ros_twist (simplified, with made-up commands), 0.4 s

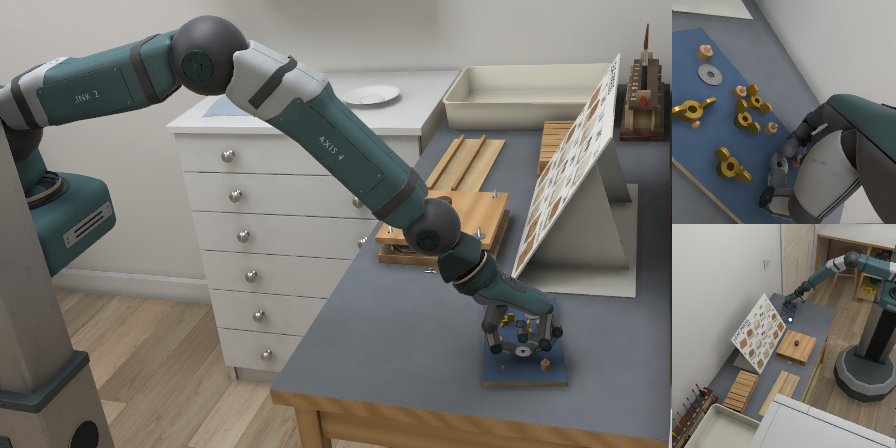R 160 -699 15, -10 -3 -99, 26 -96 0, 9, tips 18 30 107, 18 63 108, 6 45 65. Base. Camera -787 -853 711, 82 36 -44, 34 -93 -12

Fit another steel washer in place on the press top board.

twist: {linear: {x: 0.131, y: 0.068, z: 0.077}, angular: {x: -0.01, y: 0.00, z: 0.21}}
gripper: {position: 0.000}
thumb: {thumb_x: 0.000, thumb_y: 0.000, thumb_z: 0.000}
index: {index_x: 0.000, index_y: 0.000, index_z: 0.000}
middle: {middle_x: 0.000, middle_y: 0.000, middle_z: 0.000}
cmd_vel: {linear: {x: 0.000, y: 0.000}, angular: {z: 0.000}}
